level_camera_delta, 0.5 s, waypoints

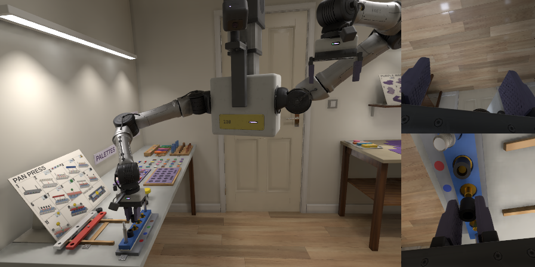R -282 462 781, 0 100 0, -100 0 9, 21. L 366 -14 631, 0 100 0, -90 0 44, 94. Base. Camera 1333, -1 19 98, 100 5 0

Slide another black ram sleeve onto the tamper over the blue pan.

R500507500500500500495 L500500500 B500500500
